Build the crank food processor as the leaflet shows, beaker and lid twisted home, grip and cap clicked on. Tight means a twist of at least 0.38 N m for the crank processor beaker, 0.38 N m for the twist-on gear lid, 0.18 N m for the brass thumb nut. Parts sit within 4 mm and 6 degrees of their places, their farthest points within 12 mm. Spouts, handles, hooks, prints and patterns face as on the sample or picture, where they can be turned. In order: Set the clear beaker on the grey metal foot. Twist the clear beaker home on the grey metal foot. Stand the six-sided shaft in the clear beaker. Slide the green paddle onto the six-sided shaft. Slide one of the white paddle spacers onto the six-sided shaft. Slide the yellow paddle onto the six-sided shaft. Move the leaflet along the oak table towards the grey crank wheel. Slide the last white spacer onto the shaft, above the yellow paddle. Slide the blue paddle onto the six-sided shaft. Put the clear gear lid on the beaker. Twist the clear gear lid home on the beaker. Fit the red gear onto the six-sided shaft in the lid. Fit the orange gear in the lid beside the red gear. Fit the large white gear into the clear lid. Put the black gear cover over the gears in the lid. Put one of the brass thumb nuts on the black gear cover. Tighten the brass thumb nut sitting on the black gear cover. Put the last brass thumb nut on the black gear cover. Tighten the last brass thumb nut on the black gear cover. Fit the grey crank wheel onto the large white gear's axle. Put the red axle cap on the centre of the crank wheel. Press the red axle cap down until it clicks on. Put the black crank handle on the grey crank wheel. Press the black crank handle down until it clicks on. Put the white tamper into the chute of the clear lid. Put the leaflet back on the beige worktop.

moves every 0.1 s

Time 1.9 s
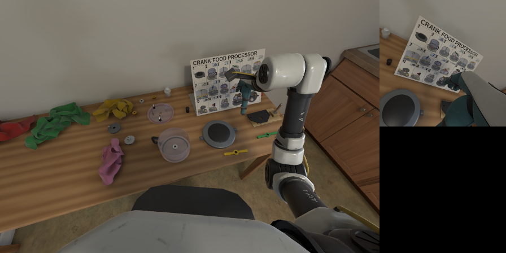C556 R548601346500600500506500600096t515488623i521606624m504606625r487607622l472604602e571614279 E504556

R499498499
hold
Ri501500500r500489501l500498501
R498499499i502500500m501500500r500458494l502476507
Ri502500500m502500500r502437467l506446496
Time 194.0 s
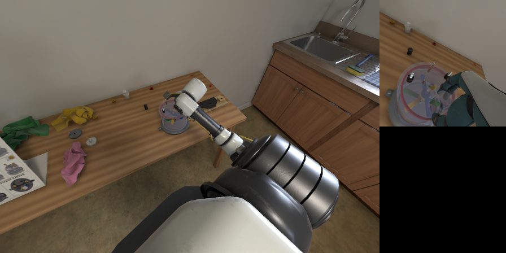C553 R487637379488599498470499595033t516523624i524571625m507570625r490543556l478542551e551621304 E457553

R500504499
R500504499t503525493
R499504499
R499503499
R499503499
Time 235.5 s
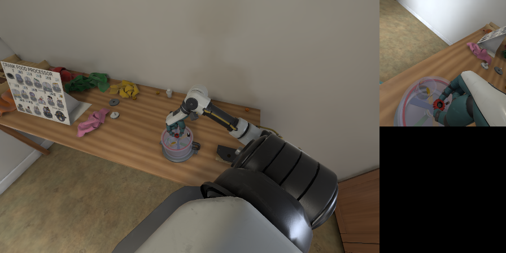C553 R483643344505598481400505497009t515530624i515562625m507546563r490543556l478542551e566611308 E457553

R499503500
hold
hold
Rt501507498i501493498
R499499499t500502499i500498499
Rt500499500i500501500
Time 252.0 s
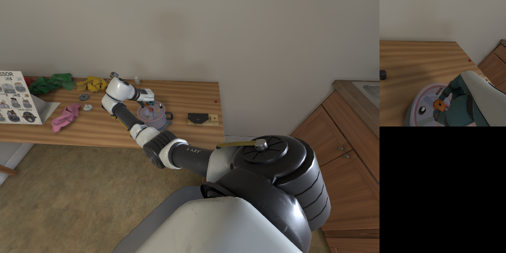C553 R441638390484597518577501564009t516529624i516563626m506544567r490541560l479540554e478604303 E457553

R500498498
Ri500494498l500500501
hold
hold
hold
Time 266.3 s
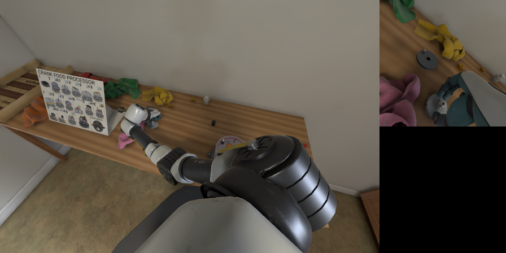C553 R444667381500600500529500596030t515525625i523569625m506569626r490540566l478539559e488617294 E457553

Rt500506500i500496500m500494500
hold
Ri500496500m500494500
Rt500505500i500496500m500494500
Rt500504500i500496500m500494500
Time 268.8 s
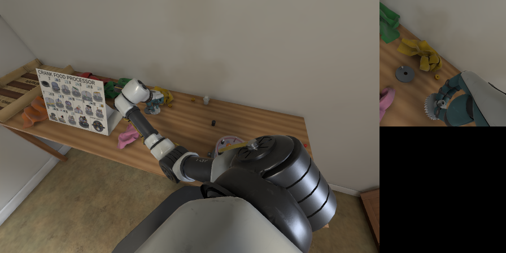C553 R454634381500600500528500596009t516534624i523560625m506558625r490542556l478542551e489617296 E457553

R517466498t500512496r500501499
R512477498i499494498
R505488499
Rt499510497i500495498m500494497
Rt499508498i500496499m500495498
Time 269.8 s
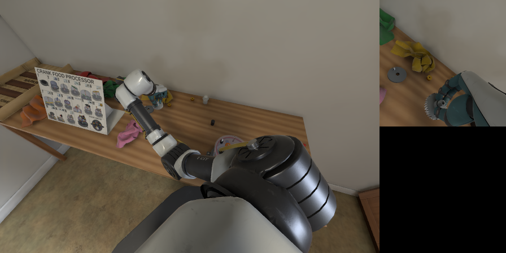C553 R459627381500600500528500596009t516534625i524560625m506558625r490543556l478542551e491616298 E457553

B470491500
B462489499
B454486499
B449484499
B445483500
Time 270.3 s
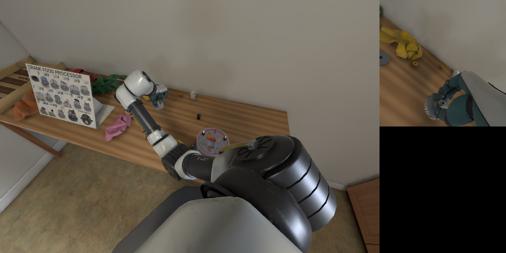C553 R459627381500600501528499596009t516534625i524560625m506558625r490543556l478542551e489617299 E457553

B442483500
B440482499
B440482499
B439482499
B442483499
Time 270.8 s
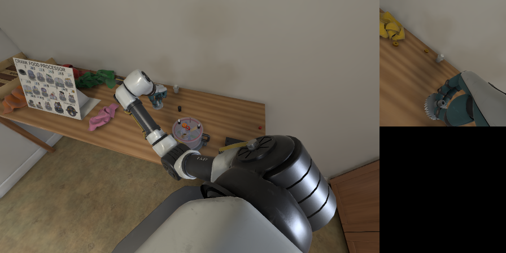C553 R458627381500600501528499596009t516534625i524560625m506558625r490543556l478542551e487616300 E457553

B446483500
B451484500
B456487499
B464489499
B471491500
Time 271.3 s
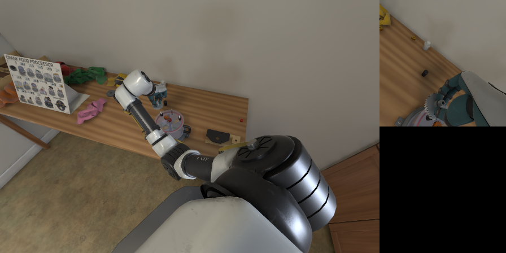C553 R457627382499600501528499596009t516534625i524560625m506558625r490543556l478542551e488616300 E457553

B480494500
B488497500
hold
hold
hold
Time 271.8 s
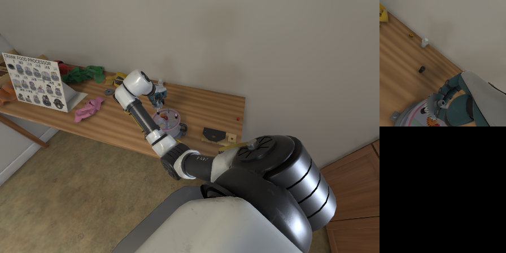C553 R458627381500600501528499596009t516534625i524560625m506558625r490543556l478542551e490616298 E457553

hold
hold
hold
hold
hold
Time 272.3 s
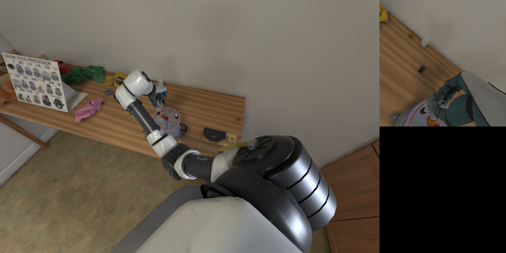C553 R458627381500600501528499596009t516534625i524560625m506558625r490543556l478542551e490616298 E457553

hold
R514496500500498500500
R528495500501496500500
R532498500501495500500
R527502499500495500500
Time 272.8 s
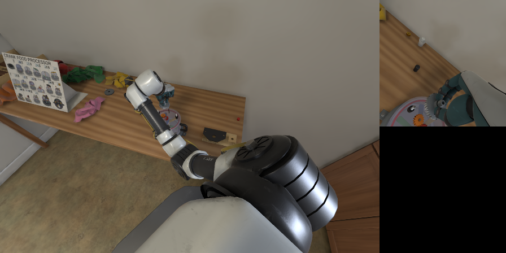C553 R468627382500600502522499597009t516534625i524560625m506558625r490543556l478542551e498620299 E457553

R516501499
hold
hold
hold
hold
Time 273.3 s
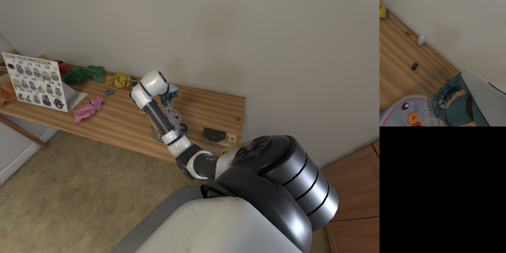C553 R471627382500600501521499598009t516534625i524560625m506558625r490543556l478542551e502621300 E457553

R500500499
R499501498
R498503498
R497503497t498508497m500494497
R498503498
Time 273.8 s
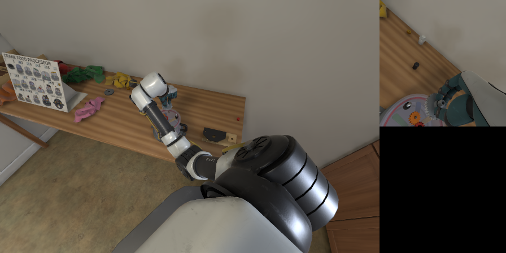C553 R470629382500600501521499598009t515534624i524559625m506557625r490543556l478542551e502622299 E457553

R500503499
R502502500
R502501500
R502501499
R501501499t499509498
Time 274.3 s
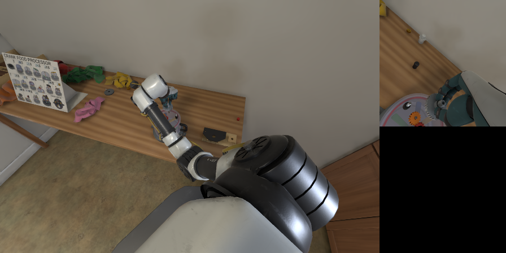C553 R470631382500600501521499598009t515534624i524559625m506557625r490543556l478542551e503622299 E457553

R500501499
R500502499t499510497i499496499
R500503498t500512497m500494497
R500504498499500500500
R500503499m500493497
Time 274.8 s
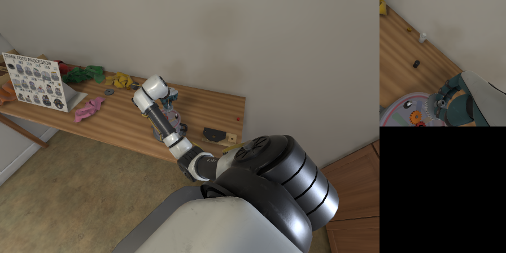C553 R470633382500600500521500598009t515534625i524559625m506558625r490543556l478542551e503622299 E457553

hold
hold
hold
hold
R499504499
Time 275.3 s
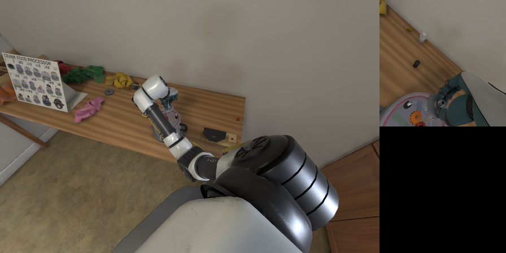C553 R470633382500600501521500598009t515534625i524559625m506558625r490543556l478542551e503622299 E457553

R500510499
R500514498
R499514498
R499514499
R499511499
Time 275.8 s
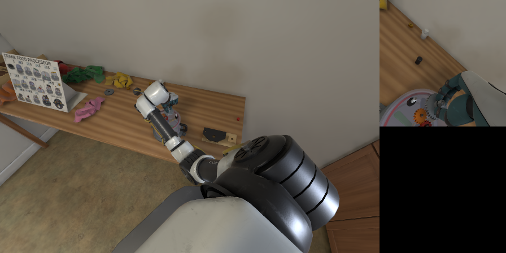C553 R470640382500600500521500598009t515534625i523559625m506558625r490543556l478542551e505624297 E457553

R499506499
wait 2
Rt500509498i499497499m500494498
R499498499t500503499i500499499m500498499
Rt500499500i500501500m500501500
R499495498t500497500i500503500m500503500
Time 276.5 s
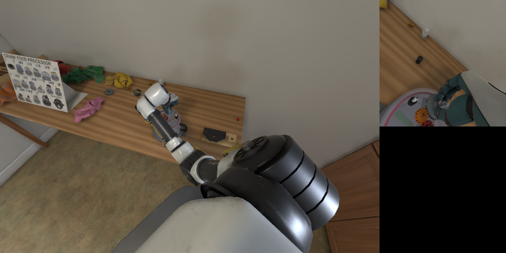C553 R470641382499600501521500598011t515533625i524560625m506559625r490543556l478542551e505624296 E457553

R500485498t500495500i500505500m500505500
R500475499t500492499i500509500m500509499r500498504l501498502
R500469499t500494499i500505500r500499504l501498503
R500469499500500499500t500497499m500504500r500498507l500498506
R500479499l500499505
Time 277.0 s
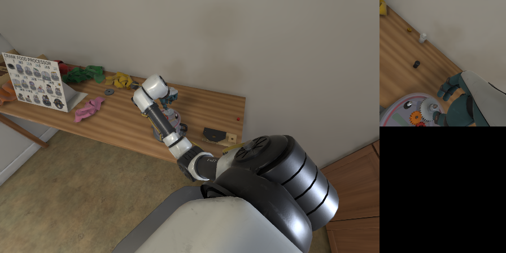C553 R470630382500600501521499598028t514525624i523568625m506568625r490541561l479539555e503622299 E457553

Rt501501500r500499505
R500498498r500500502
Rr500500502l501500502
hold
R500499498500496500500l500500501
R500500498500489500500
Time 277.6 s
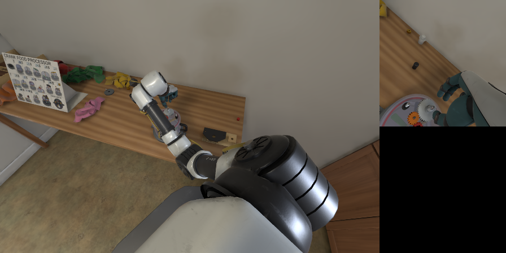C553 R470629382500600500519500598026t515526624i523567625m506568625r490540566l479539560e502621300 E457553

R500501499500484500500
R501501499500482500500
R500501499500481500500
R500502498500481500500
R500502498500481501500
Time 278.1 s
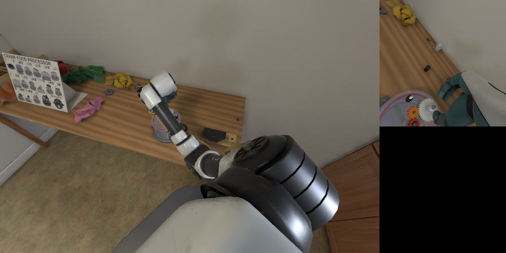C553 R470630382500600500488500599026t515526624i523567625m506568625r490540566l478539559e510623301 E457553

R500501499500481501500
R500505499500483500500
R500512498500487500500
R500518498500492500500
R500522498
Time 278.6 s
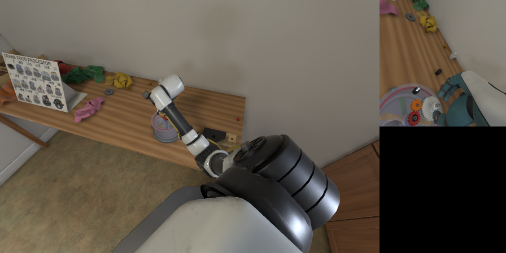C553 R470636382500600500463500593026t515526624i523567625m506568625r490540566l478539559e519625302 E457553

R500517499
R500509499
R500501499
hold
hold
Rt500504500i500496500m500495500
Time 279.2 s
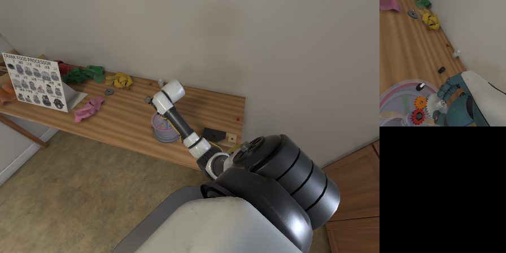C553 R470641382500600500462500593026t515526624i523567625m506568625r490540566l478539559e521626300 E457553

hold
Ri500496500m500495500
Rt500503500i500496500m500495500
Rt500503500i500496500m500495500
Rt500503500i500496500m500495500
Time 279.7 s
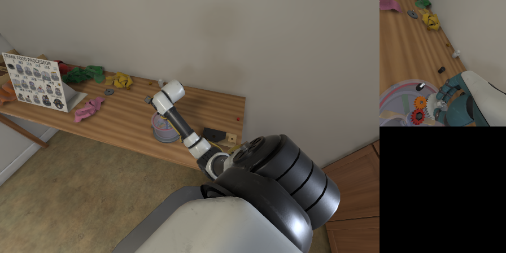C553 R470641382500600500462500593014t515531624i523561625m506560625r490540566l478539559e521626300 E457553

Rt500503500i500496500m501500500
Rt499499500i500496500
Rt500501500i500499500m500498499
Rt500506498i499498499m499495498r500500499l500500499
Rr500500497l501500497
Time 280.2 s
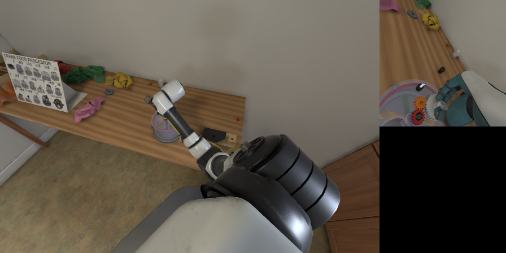C553 R470640382500600500462500593011t515533624i523559625m506559625r490540565l478539559e521626300 E457553

Rt500505499
Rt500505499i500497499r500500497l501501497
Rt500506499m500496499r500500497l501501497
Rt500506498r500500497
Rt500507498i499496499m500495498r500500497l500500498
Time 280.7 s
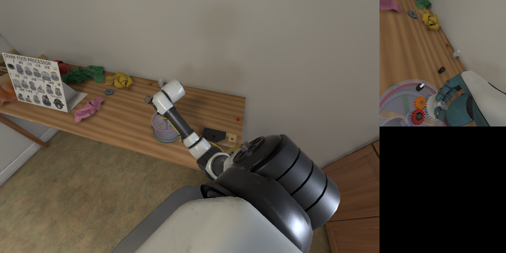C553 R470640382500600500462500593010t515534624i524558625m506559625r491540560l479540554e521626300 E457553

Rr500500497l500500498
hold
R500499499500504500500
R500499499500508500500t500505499i500497499r499502499l500501499
R500499498500510500500
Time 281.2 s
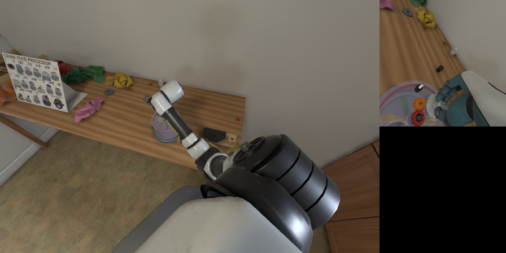C553 R470640382500600500469500595010t515533624i524558625m506558625r490541558l479540552e519626300 E457553

R499499498500509500500l500501500
R500499498500506500500t500506498r500501501l500500501
hold
Rr500500501l500500501
hold
Rt501505499r500500501l501500501
Rt501503499i500499499m500497499
R500498498t500501500i500499500m500499500r500500499l500500499
R500497499t500498500i500502500m500502500r500500499l500500499
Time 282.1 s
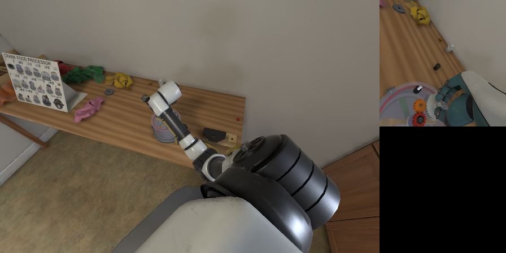C553 R471640382500600500476500597010t515533624i524558625m506559626r490542559l479541553e517626299 E457553

Rt500496500i500504500m500504500
R500491499t500492500i500509500m500508499r500500502l500500502
R500480498t500494500m500507500l500499504
R499471499t500497500
R499469499m500501500r500500502l501499504
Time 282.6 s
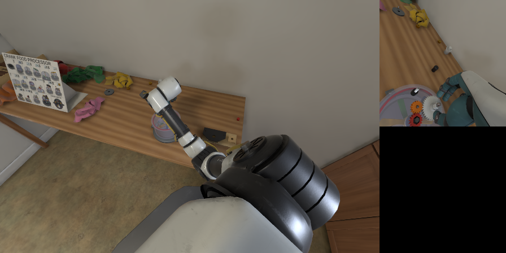C553 R470634382500600500476500597026t514526624i524567625m506568625r490542560l478540556e516625301 E457553

R500475499l501499503
R500486499r500500502
Rr500500502
Rr500500502l500500501
Rr500500502
R500499498500499500500
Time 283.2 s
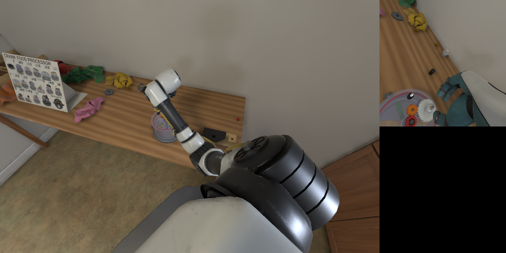C553 R470628382500600500476500597026t514526624i524567625m506567625r490542564l479539560e514623303 E457553

R500504498500494500500r500499501
R500510498500490500500
R500517499500490500500r500499501
R500522499500493500500
R500523499
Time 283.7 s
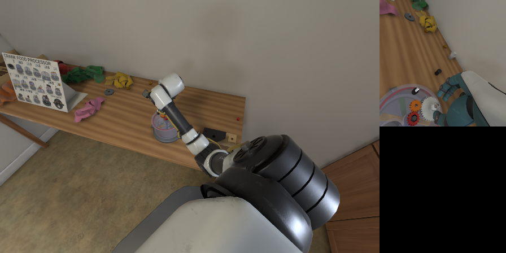C553 R470635382500600499463501593026t514526624i524568625m506567625r490540566l479539560e519624302 E457553

R500519498
R500511498
hold
R499499499
hold
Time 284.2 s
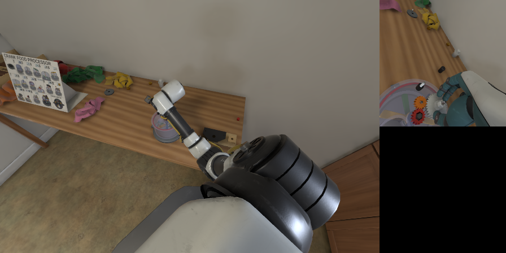C553 R471641382500600499463501593026t514526624i524568625m506567625r490540566l479539560e521626300 E457553

hold
hold
Rt501504500i499495500m500495500
hold
Ri500495500m500495500
Rt500503500i500495500m500495500
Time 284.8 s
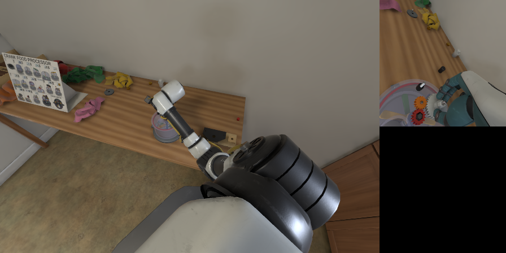C553 R470641382500600499463501593017t515530624i524562625m506562625r490540566l479539560e521626300 E457553

Ri500495500m500495500
Rt500503500i500495500m500495500
Rt500503501i500495500m500500499
Rt500502500i500499499m500498499
Rt500506498i499497498m500496498r500500499l500500498
Rt501507497r500500497l501500497
hold
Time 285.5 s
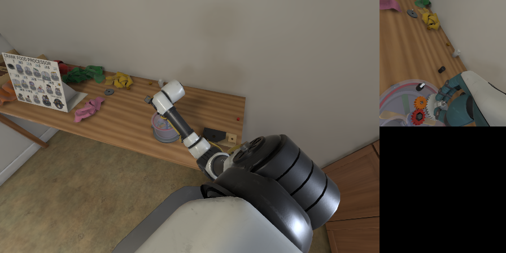C553 R470641382500600499463501593011t515533624i524558625m507559625r490540564l479539557e521626300 E457553

Rt500507498i499495499m499495498r500500497l501501497
Rr500500497
Rl500500498
Rm500495499r500500497l500500498
hold
R501495498r500501497l500501498
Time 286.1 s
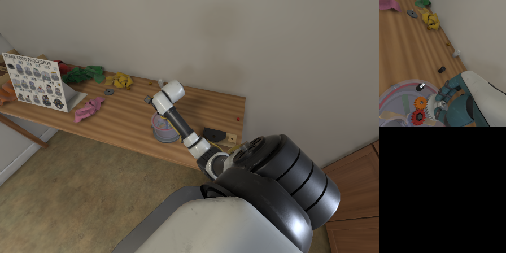C553 R470641382500600499463501593011t515532624i524558625m506558626r490540559l479540554e521626300 E457553

R501491498500502500500
R500488498501506500500
R500490498501512500500t500508498i499495498m500494497r499501499l500501499
R500494498500512500500t500507498m500495497r499501499
R500497498m500495498l500501499
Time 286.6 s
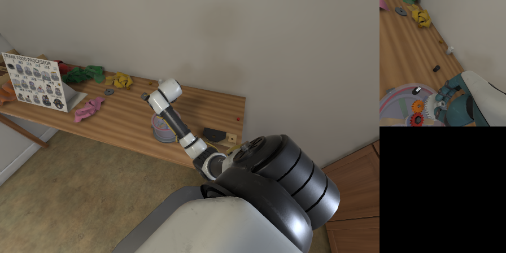C553 R471638382500600500475500597010t515533624i524558625m507559626r490542557l478541552e517625299 E457553

Rt500508498r500501499
Rm499494497
Rt501510497i499494498m499493497r500501499
hold
R500501498
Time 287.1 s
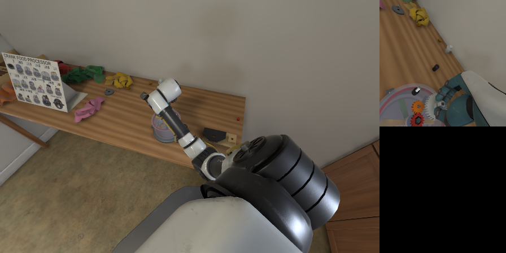C553 R471638382500600499476501597010t516533624i524558625m506558625r490543556l478542551e516625299 E457553

R500504498
R500507498t500508498m500494498
R500507499t500506499i499495499m500495498
Rt500508498
R500500498t500509497i499494498m500494497
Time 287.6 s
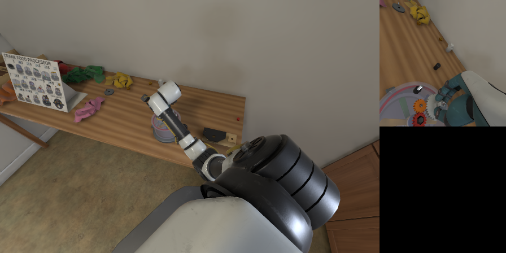C553 R470641382500600499476501597010t516533624i524558626m506558626r490543556l478542551e517626299 E457553

Ri499495498
Rt500506498i499496498m500495498
Rt500507498
Rt500504499i499498499m500497499
R500497498t500501500i500500501m499500500
Rt500498500i500502500m500502500
R500497499t500496500i500503500m500504500
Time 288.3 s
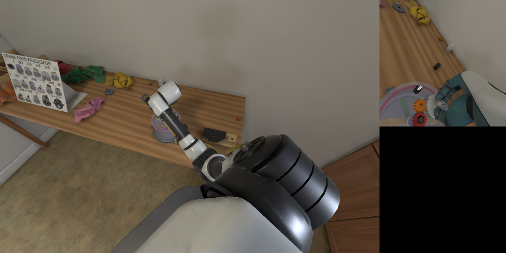C553 R471641382500600499476501597014t516532624i524560626m507561626r490543556l478542551e517626299 E457553

R500491499t500492500i500509499m500509499r500499502l500499501
R500480499t500495500r500497503l500500503
R500472499m500504500r500498506l500499503
R500469499i500501500r500499504l501497504
R500475499l501498505
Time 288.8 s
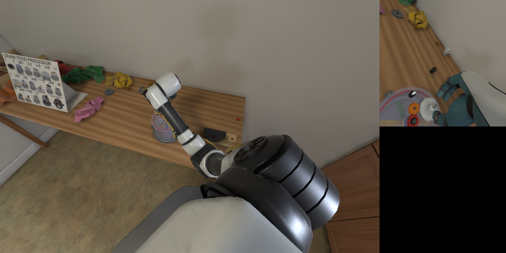C553 R471630382500600500476500597027t515526624i524568625m507568626r490540562l478539555e515624302 E457553

R500486498r500500502
Rr500500502
Rr500500502l500500502
Rr500500502
R500499499t500493500i500507500m500507499r500500502
R505501500500495500500t500482500i500519500m500519499r500500502
